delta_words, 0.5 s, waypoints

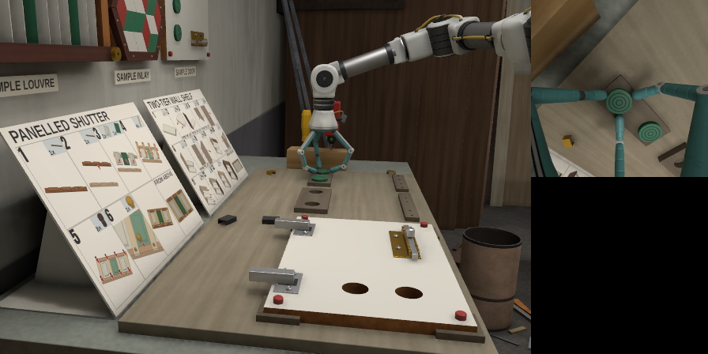R 168 347 1445, 0 100 0, 14 0 -99, 47, tips 0 -30 168, 26 15 167, -26 15 168. Base. Camera 360, 0 23 97, 100 -1 0

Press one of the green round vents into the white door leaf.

R down 5 close 8t500505500i496498500m504498500 B500500500
